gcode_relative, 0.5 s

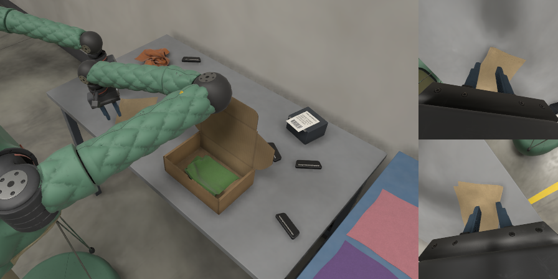R 525 103 116, 16 -12 -98, -85 50 -20, 34. L 642 276 115, 17 -11 -98, 85 -49 20, 35. Base. Camera 25 -889 1052, 51 48 -72, 69 -72 1

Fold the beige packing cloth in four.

T1 G91 G1 X54.2 Y-26.1 Z13.6 A3.6 B5.5 C17.4 S36.9
T2 G91 G1 X-14.6 Y-16.2 Z12.9 A3.4 B5.8 C16.8 S38.6
M100 (base) 0.0 0.1 -0.1
